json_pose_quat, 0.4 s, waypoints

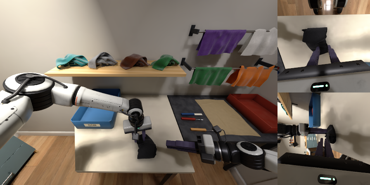R 350 -144 120, 30 85 -43, -15 -40 -90, 7. L 413 -5 46, 1 -8 -100, -14 99 -8, 36. Base. Head 0 38. Camera 156 0 579, 79 0 -61, 0 -100 0
{"right": {"position": [0.350, -0.144, 0.120], "rotation": [0.528, -0.832, 0.145, -0.091], "gripper": 0.007}, "left": {"position": [0.413, -0.005, 0.046], "rotation": [0.001, -0.071, 0.997, -0.041], "gripper": 0.036}, "base": [0.000, 0.000, 0.000], "head": [-0.002, 0.659]}

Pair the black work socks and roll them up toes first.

{"right": {"rotation": [0.529, -0.831, 0.144, -0.093], "gripper": 0.009}, "left": {"position": [0.414, -0.006, 0.027], "rotation": [0.002, -0.071, 0.997, -0.042], "gripper": 0.030}}
